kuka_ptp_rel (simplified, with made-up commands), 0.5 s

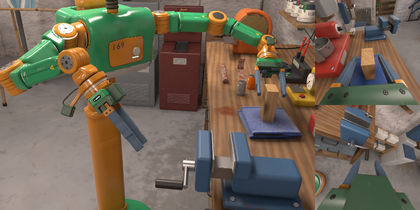R joints 61 60 -45 104 71 -68 -17, 501 -205 1059, 65 29 -70, 67 -65 35, 44. L joints 89 68 -114 49 -3 63 -99, 487 320 1024, 62 -65 -44, -73 -69 -1, 64. Torso joints 837. Camera 958 -504 1435, -70 54 -46, 61 79 0

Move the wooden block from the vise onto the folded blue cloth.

R: PTP_REL {A1 0.05, A2 -0.19, A3 -0.06, A4 -0.37, A5 -0.01, A6 0.02, A7 -0.21}
L: PTP_REL {A1 9.19, A2 8.20, A3 0.70, A4 -5.17, A5 -8.78, A6 14.52, A7 5.04}
